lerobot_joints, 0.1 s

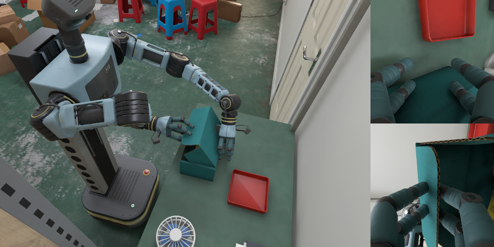R joints 112 -5 -138 126 21 -112 -31, 466 -34 194, 100 -2 0, 0 0 -100, 0, tips 19 -11 129, 19 3 129, -19 3 130, -19 -11 129. L joints 72 11 -74 48 -84 61 -68, 624 -21 75, 12 -59 -80, -12 -81 57, 50, tips 19 33 131, 19 -33 131, -19 -33 131, -19 33 130. Torso joints 671. Base. Camera 583 -597 911, -15 63 -76, 97 25 1
{"right_j1.pos": 111.7, "right_j2.pos": -5.3, "right_j3.pos": -137.9, "right_j4.pos": 125.7, "right_j5.pos": 20.8, "right_j6.pos": -111.9, "right_j7.pos": -31.2, "right_grip.pos": 0, "right_thumb_x.pos": 18.9, "right_thumb_y.pos": -10.8, "right_thumb_z.pos": 128.7, "right_index_x.pos": 18.6, "right_index_y.pos": 3.1, "right_index_z.pos": 129.2, "right_middle_x.pos": -18.6, "right_middle_y.pos": 2.6, "right_middle_z.pos": 129.6, "right_ring_x.pos": -18.6, "right_ring_y.pos": -11.0, "right_ring_z.pos": 129.4, "left_j1.pos": 71.7, "left_j2.pos": 10.8, "left_j3.pos": -74.0, "left_j4.pos": 47.9, "left_j5.pos": -83.8, "left_j6.pos": 61.3, "left_j7.pos": -67.6, "left_grip.pos": 45, "left_thumb_x.pos": 18.6, "left_thumb_y.pos": 32.8, "left_thumb_z.pos": 131.1, "left_index_x.pos": 18.6, "left_index_y.pos": -33.1, "left_index_z.pos": 131.1, "left_middle_x.pos": -18.6, "left_middle_y.pos": -33.1, "left_middle_z.pos": 131.0, "left_ring_x.pos": -18.6, "left_ring_y.pos": 32.9, "left_ring_z.pos": 130.5, "t1.pos": 670.8, "forward.pos": 0.0, "left.pos": 0.0, "turn_left.pos": 0.0}

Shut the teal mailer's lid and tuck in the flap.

{"right_j1.pos": 111.6, "right_j2.pos": -4.9, "right_j3.pos": -137.8, "right_j4.pos": 124.9, "right_j5.pos": 21.2, "right_j6.pos": -110.5, "right_j7.pos": -31.5, "right_grip.pos": 0, "right_thumb_x.pos": 18.9, "right_thumb_y.pos": 5.0, "right_thumb_z.pos": 121.8, "right_index_x.pos": 18.6, "right_index_y.pos": -20.2, "right_index_z.pos": 113.0, "right_middle_x.pos": -18.6, "right_middle_y.pos": -22.6, "right_middle_z.pos": 111.5, "right_ring_x.pos": -18.6, "right_ring_y.pos": 16.4, "right_ring_z.pos": 113.5, "left_j1.pos": 71.7, "left_j2.pos": 11.0, "left_j3.pos": -74.2, "left_j4.pos": 48.4, "left_j5.pos": -84.1, "left_j6.pos": 61.0, "left_j7.pos": -67.0, "left_grip.pos": 45, "left_thumb_x.pos": 18.6, "left_thumb_y.pos": 32.8, "left_thumb_z.pos": 131.1, "left_index_x.pos": 18.6, "left_index_y.pos": -33.4, "left_index_z.pos": 130.9, "left_middle_x.pos": -18.6, "left_middle_y.pos": -32.5, "left_middle_z.pos": 131.0, "left_ring_x.pos": -18.6, "left_ring_y.pos": 33.6, "left_ring_z.pos": 130.4, "t1.pos": 670.6, "forward.pos": 0.0, "left.pos": 0.1, "turn_left.pos": 0.0}
